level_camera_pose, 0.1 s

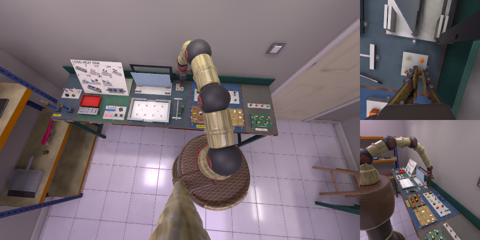R 20 1034 738, 0 100 0, -13 0 99, 10. Base. Camera 1050, 0 93 36, 100 0 0
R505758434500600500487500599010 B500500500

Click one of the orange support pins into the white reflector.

R505758434500600500487500599000
